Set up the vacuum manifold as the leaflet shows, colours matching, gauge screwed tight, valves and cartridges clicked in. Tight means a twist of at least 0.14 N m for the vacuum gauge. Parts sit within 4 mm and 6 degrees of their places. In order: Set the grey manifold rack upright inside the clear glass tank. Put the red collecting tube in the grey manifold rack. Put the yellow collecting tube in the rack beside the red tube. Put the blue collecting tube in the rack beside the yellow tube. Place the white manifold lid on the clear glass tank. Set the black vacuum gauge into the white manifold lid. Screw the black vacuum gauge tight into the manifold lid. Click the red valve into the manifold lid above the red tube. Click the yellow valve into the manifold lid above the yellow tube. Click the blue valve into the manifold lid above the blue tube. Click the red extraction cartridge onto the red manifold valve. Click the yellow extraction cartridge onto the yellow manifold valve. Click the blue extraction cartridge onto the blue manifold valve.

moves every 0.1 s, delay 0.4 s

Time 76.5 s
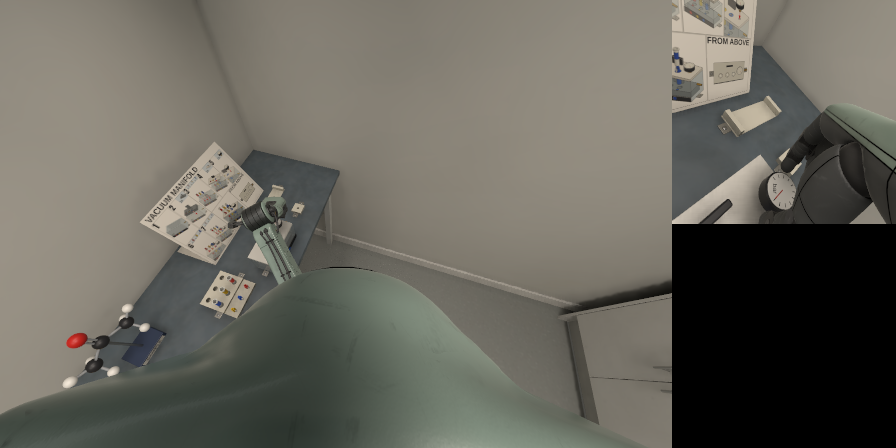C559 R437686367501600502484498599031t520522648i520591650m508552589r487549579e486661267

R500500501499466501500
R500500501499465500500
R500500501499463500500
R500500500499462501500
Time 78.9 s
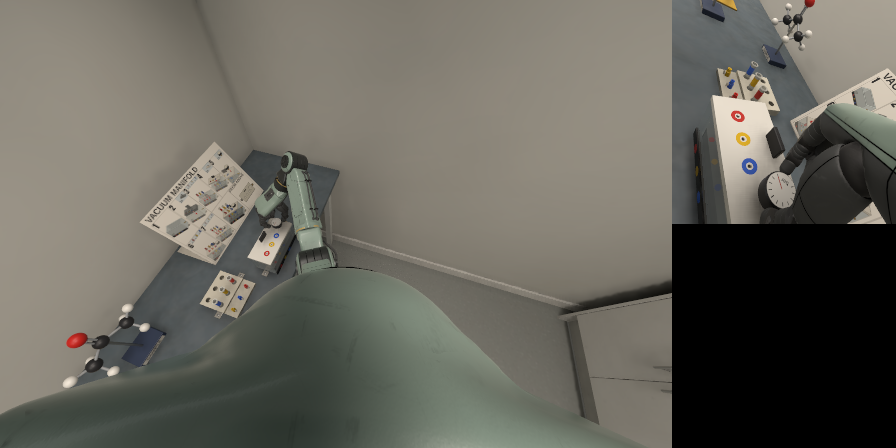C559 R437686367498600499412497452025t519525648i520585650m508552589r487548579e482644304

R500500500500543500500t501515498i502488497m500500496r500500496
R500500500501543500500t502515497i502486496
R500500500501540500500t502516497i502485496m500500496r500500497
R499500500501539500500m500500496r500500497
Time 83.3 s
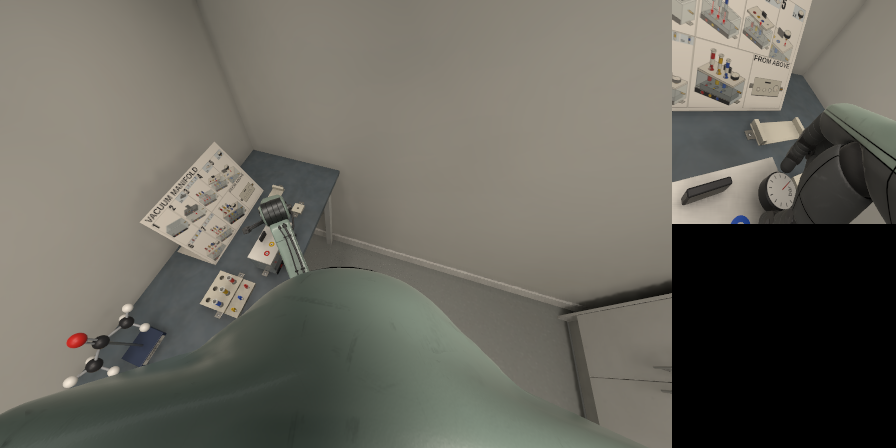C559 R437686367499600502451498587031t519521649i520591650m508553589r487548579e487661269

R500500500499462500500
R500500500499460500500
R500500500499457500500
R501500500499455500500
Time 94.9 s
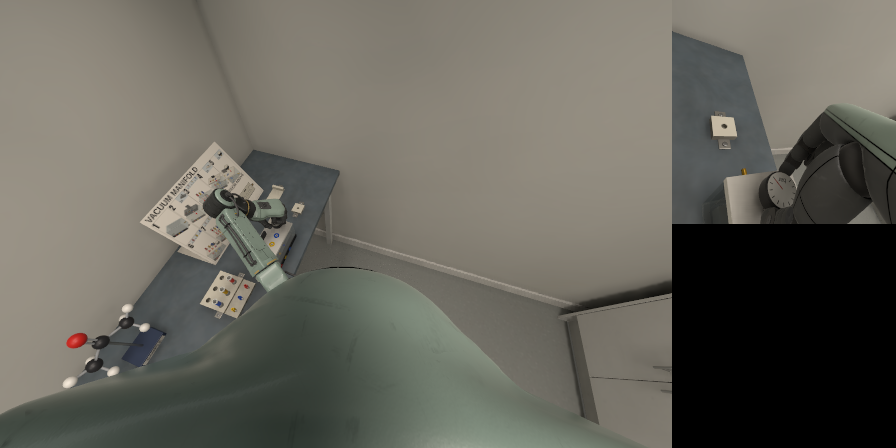C559 R438686367502600501586498550025t519524649i520583650m508554576r486552567e466651283

R501499499501460501500t500498500i500504500m500499503r500499502
R500500500500460501500i500503500m500498508r500499506
R500500501500462501500i500502500m500498509r500499507
R500500500501464501500t501501500m499500507r500499507
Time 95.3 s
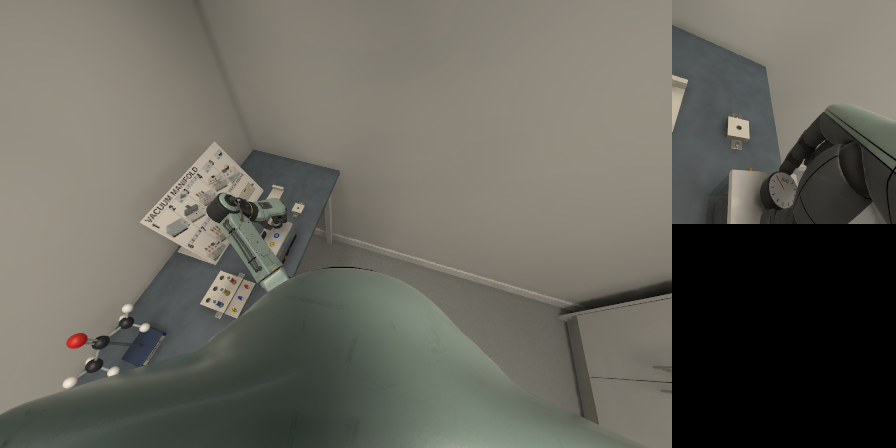C559 R438686367502600501566498575029t519522649i520586650m508554576r486552567e473656275

R500500500501464501500m499500506r500499506
R500500500501465501500r500498505
R500500500500467501500
R500500500500467501500m500501501
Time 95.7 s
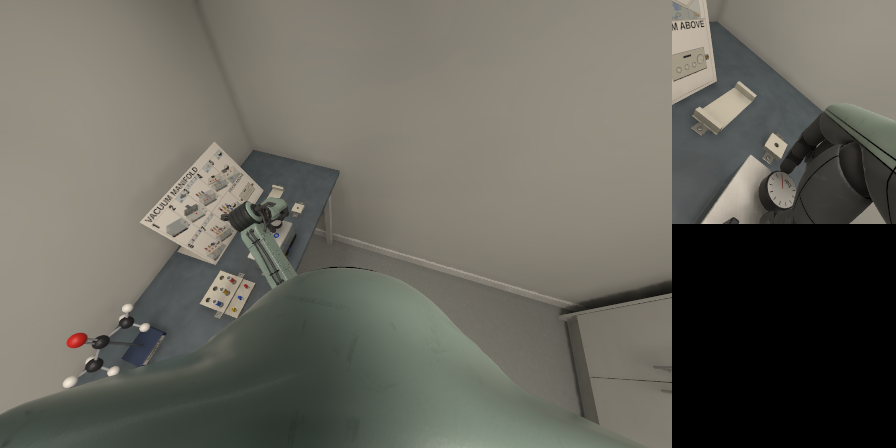C559 R438686367501600502513498599031t519521649i520590650m508552584r487550574e483660268

R500500500500466500500
R500500500500466500500
R500499500499466501500
R500500500499465501500
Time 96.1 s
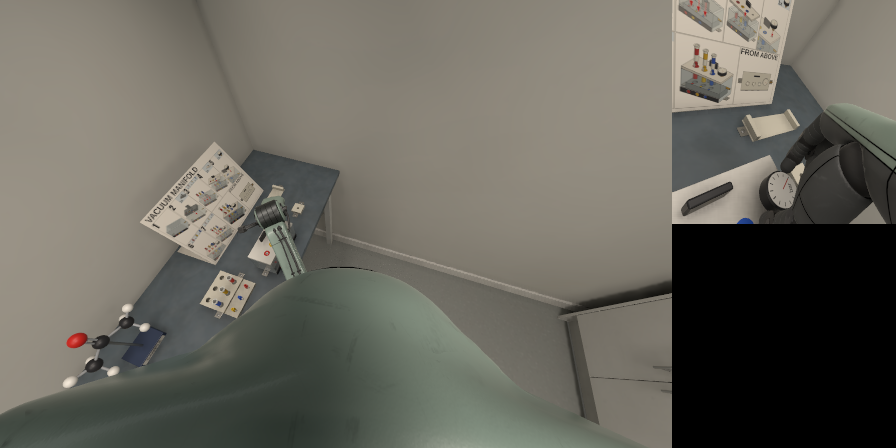C559 R437686367500600502462498592030t519522649i520590650m508552589r487548579e487661267

R500500501500463501500
R500500500499461500500
R500500500499459500500
R500500500499457500500
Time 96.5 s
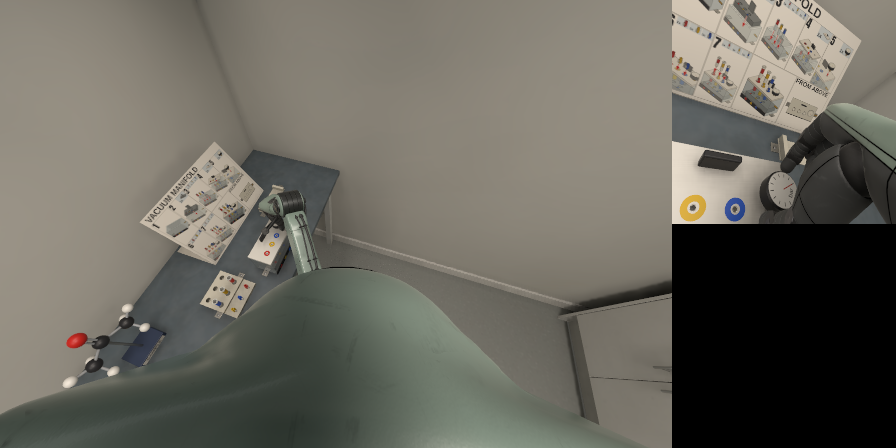C559 R437686367499600502421498561031t519522649i520590650m508553589r487548580e488659276

R501499500499456500500
R500499500499458500500
R500499499499464500500
R500499499499478499500
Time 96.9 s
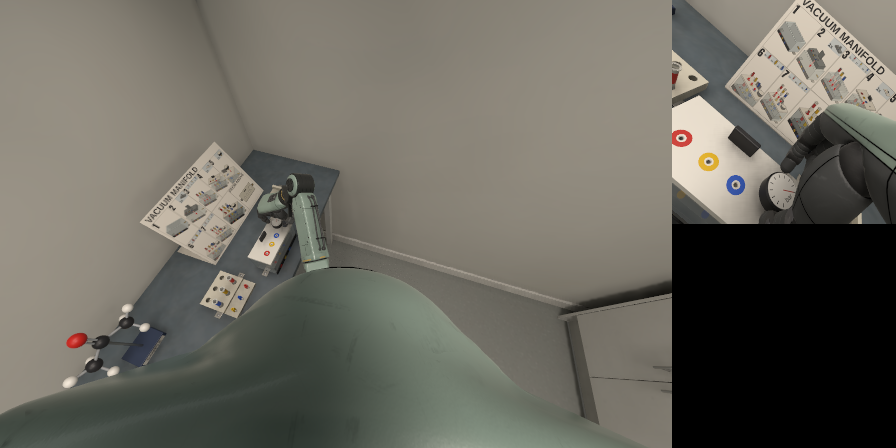C559 R437686367498600501400498505031t519522649i520590650m508553589r487548580e487652291

hold
hold
hold
hold
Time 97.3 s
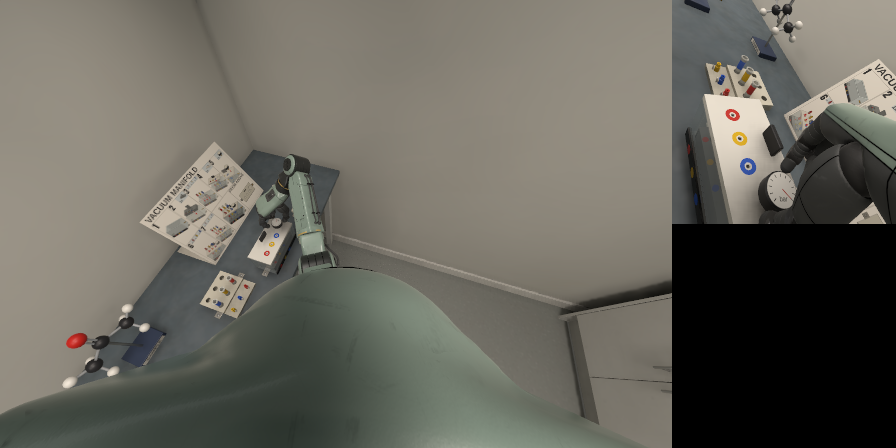C559 R437686366497600499413497450031t519522649i520590650m508553589r487548580e482644305

R500500501500503500500t500503500i499497500
R500500501500504500500t500505500i499495500
R501500499500503500500t500505500i500495500
R501500499t500504500i501495500
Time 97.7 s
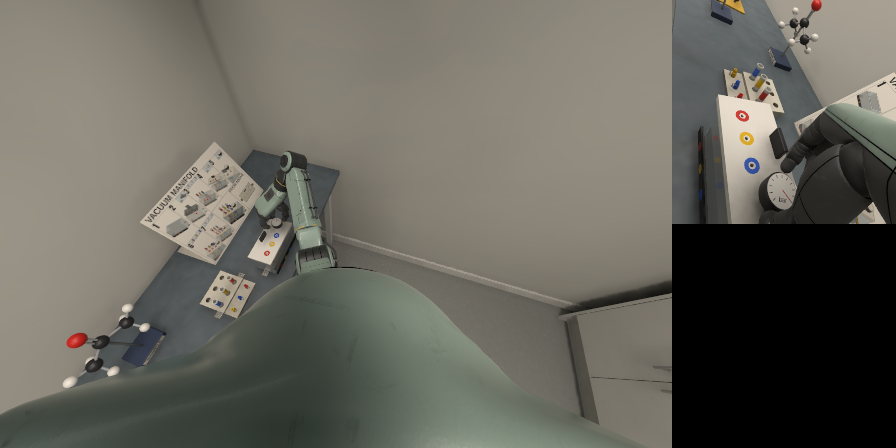C559 R437686366498600499415498448031t519522649i520590650m508553589r487548580e482643305

R500500500500502501500t500499500i500495500
R500500500500506500500i500495500
R500501500500518500500t501504499i500497499
R500501500500531500500t501511498i501492498m500500497r500501497
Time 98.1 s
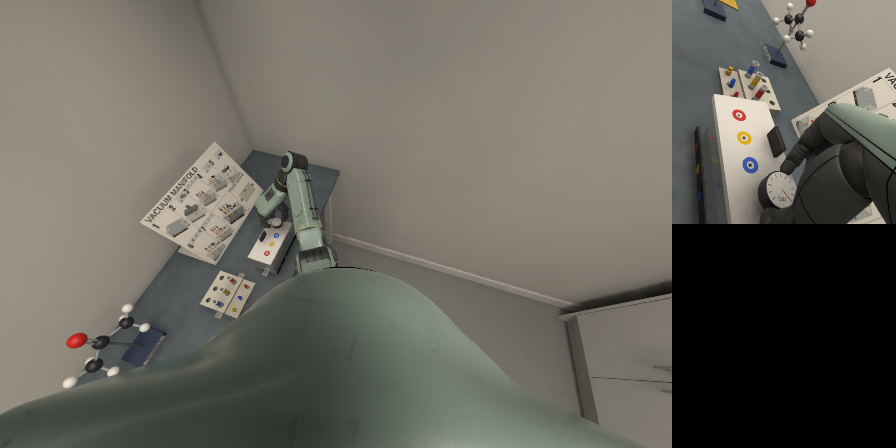C559 R437686366498600499412498452025t519526649i520586650m508553589r487548580e483644304

R501500500500539500500t502516497i502487496m500500496r500500496
R500500500500543500500t502515497i502486497m500500496
R499500500501543500500m500500496r500500497
R499499500501541500500t502515497m500500496r500500497
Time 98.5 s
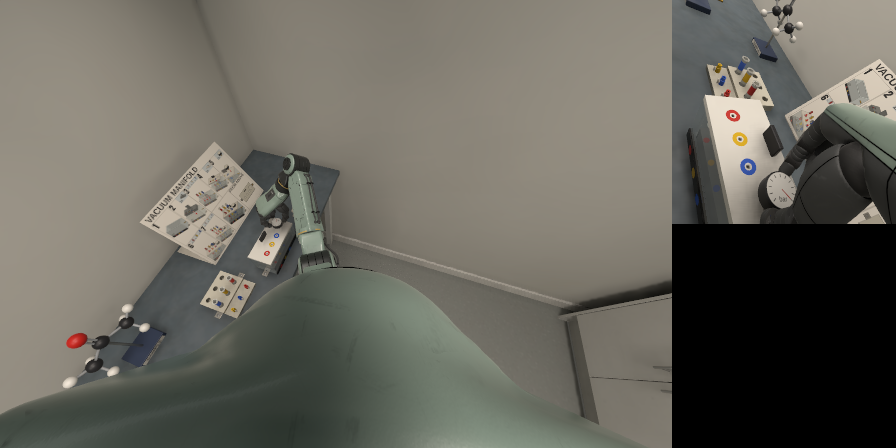C559 R437686367498600499405497470023t519526648i520583650m508553589r487548579e486649297

R500499500501539500500m500500496r500500497
R500500500501537500500m500500496r500501497
R500500500501535500500m500500496r500501497
R500499500501534500500
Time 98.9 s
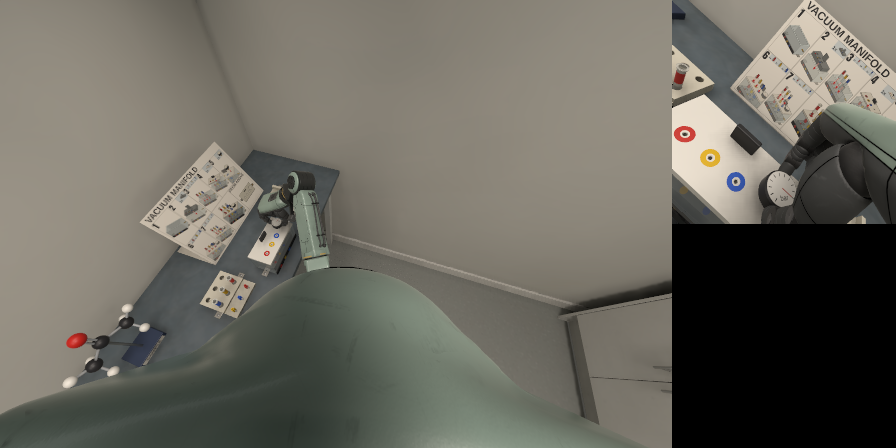C559 R437686367498600500405498532021t519527648i520582650m508553583r487548575e488657281

R500500500501534500500m500501497r500501497
R499500500500534500500
R499499500500534499500
R500500500500534499500r500502499
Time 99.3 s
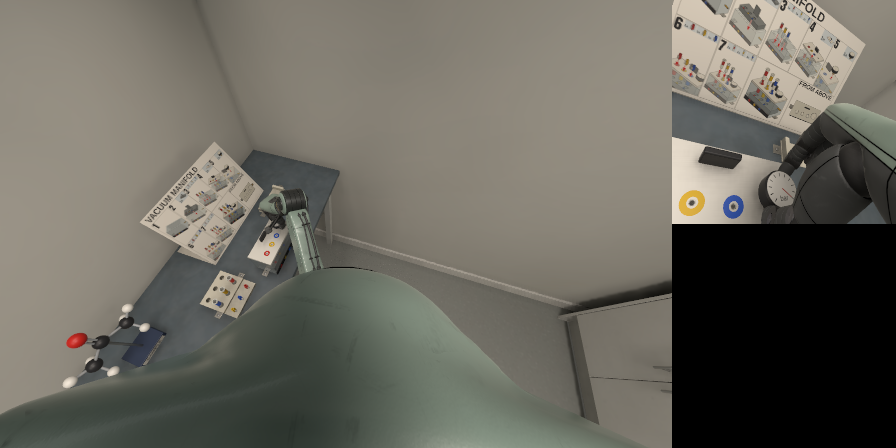C559 R437686367498600501436498577021t519527648i520582650m508553578r487549571e488661269

R500500500500535499500
R500500500500536499500
R500500500500536499500
R500500500500538499500
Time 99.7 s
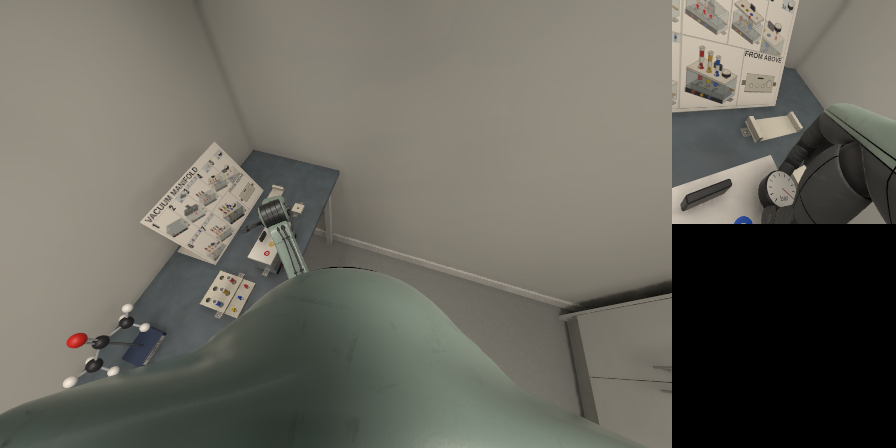C559 R438686367499600502483498598022t519527648i520582650m508554576r487550568e485661266

R499500500500540499500
R499500500499540499500
R500500500499539499500
R500499500499533499500
